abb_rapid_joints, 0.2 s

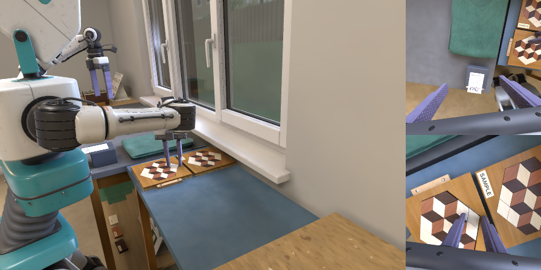R joints 81 9 -90 73 -98 86 22, 503 -5 30, 0 0 -100, 68 -74 0, 40. L joints 126 63 -96 100 -68 113 -140, 399 347 316, 0 0 -100, 0 -100 0, 128. Torso joints 335. Base. Camera -97 -848 505, 64 69 -33, 72 -69 -6
T_ROB_R: MoveAbsJ [81.3,8.5,-90.2,72.7,-97.7,85.8,21.8], vmax, fine, tool0;
T_ROB_R: g_MoveTo 39.7;
T_ROB_L: MoveAbsJ [126.3,63.2,-96.0,99.7,-68.4,113.0,-139.9], vmax, fine, tool0;
T_ROB_L: g_MoveTo 128.0;
Set_torso [335.0];
Set_base [0.0,0.0,0.0];

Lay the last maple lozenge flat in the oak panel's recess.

T_ROB_R: MoveAbsJ [82.1,9.1,-89.8,73.9,-97.1,86.6,21.3], vmax, fine, tool0;
T_ROB_L: MoveAbsJ [126.3,63.2,-95.9,99.7,-68.4,113.0,-139.9], vmax, fine, tool0;
